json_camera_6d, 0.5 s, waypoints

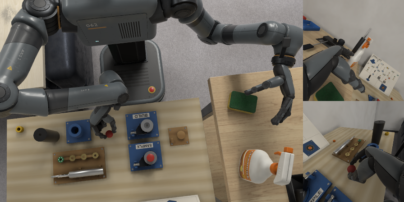R -172 125 960, 33 72 61, -92 39 3, 13, tips 16 25 123, 25 66 125, 6 44 65, -13 42 57. L 339 16 738, -72 67 20, -65 -74 16, 96, tips 17 13 122, 29 -106 123, 6 -107 125, -18 -107 121. Camera 1013, 0 -20 -98
{"right": {"position": [-0.172, 0.125, 0.960], "rotation": [0.214, 0.577, -0.788, -0.920, 0.390, 0.035], "gripper": 0.013, "thumb": [0.016, 0.025, 0.123], "index": [0.025, 0.066, 0.125], "middle": [0.006, 0.044, 0.065], "ring": [-0.013, 0.042, 0.057]}, "left": {"position": [0.339, 0.016, 0.738], "rotation": [-0.256, 0.013, -0.967, -0.648, -0.745, 0.161], "gripper": 0.096, "thumb": [0.017, 0.013, 0.122], "index": [0.029, -0.106, 0.123], "middle": [0.006, -0.107, 0.125], "ring": [-0.018, -0.107, 0.121]}}

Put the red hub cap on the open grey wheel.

{"right": {"position": [-0.074, 0.097, 0.927], "rotation": [0.365, 0.513, -0.777, -0.815, 0.580, 0.000], "gripper": 0.000, "thumb": [0.018, 0.034, 0.122], "index": [0.024, 0.057, 0.123], "middle": [0.006, 0.045, 0.064], "ring": [-0.013, 0.043, 0.057]}, "left": {"position": [0.339, 0.016, 0.738], "rotation": [-0.255, 0.014, -0.967, -0.648, -0.744, 0.161], "gripper": 0.096, "thumb": [0.017, 0.013, 0.122], "index": [0.029, -0.106, 0.124], "middle": [0.006, -0.107, 0.125], "ring": [-0.018, -0.107, 0.121]}}
